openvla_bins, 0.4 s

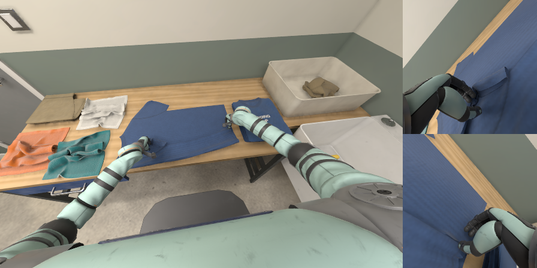R 162 -51 825, 0 61 79, -14 -78 60, 19, tips 12 23 104, 18 55 106, 3 55 105. L -289 68 739, -3 41 91, 14 90 -40, 19, tips 13 -24 104, 18 -55 105, 3 -55 106. Base. Head -9 54. Camera 1484, 0 -56 -83

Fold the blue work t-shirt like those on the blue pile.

127 131 133 128 128 128 59 128 128 128 128 128 128 128 128 128 129 130 135 128 128 128 59 128 128 128 128 128 128 128 128 128 128 128 128 128 128
